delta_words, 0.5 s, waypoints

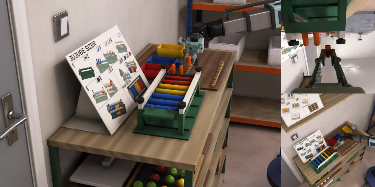R 191 526 1524, -28 21 -94, 96 0 -28, 15. Base. Camera 1526, 0 41 91, 100 1 0

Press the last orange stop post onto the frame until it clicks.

R left 1 down 18 near 1 tipaway 0 close 15 B501500500
